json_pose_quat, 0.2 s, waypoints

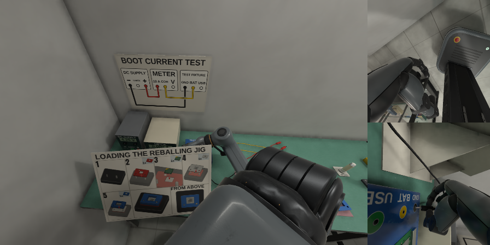R 405 -341 835, 72 7 -69, 1 99 12, 0, tips 17 35 107, 25 56 108, 6 45 63, -13 42 57. L 102 225 724, -66 -65 -39, 0 -52 85, 29, tips 17 -15 108, 27 -77 109, 6 -44 75, -13 -40 67. Base. Head -43 45. Camera 110 -56 1446, 52 -49 -70, -68 -73 0
{"right": {"position": [0.405, -0.341, 0.835], "rotation": [0.391, 0.030, 0.918, 0.053], "gripper": 0.000, "thumb": [0.017, 0.035, 0.107], "index": [0.025, 0.056, 0.108], "middle": [0.006, 0.045, 0.063], "ring": [-0.013, 0.042, 0.057]}, "left": {"position": [0.102, 0.225, 0.724], "rotation": [0.458, 0.817, -0.170, -0.306], "gripper": 0.029, "thumb": [0.017, -0.015, 0.108], "index": [0.027, -0.077, 0.109], "middle": [0.006, -0.044, 0.075], "ring": [-0.013, -0.040, 0.067]}, "base": [0.000, 0.000, 0.000], "head": [-0.749, 0.777]}

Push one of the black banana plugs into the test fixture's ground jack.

{"right": {"position": [0.401, -0.343, 0.834], "thumb": [0.019, 0.040, 0.105], "index": [0.025, 0.051, 0.106], "ring": [-0.013, 0.041, 0.058]}, "left": {"position": [0.102, 0.226, 0.724], "rotation": [0.456, 0.819, -0.170, -0.304], "thumb": [0.018, -0.016, 0.108], "ring": [-0.013, -0.040, 0.066]}, "base": [0.000, 0.000, 0.001], "head": [-0.747, 0.777]}
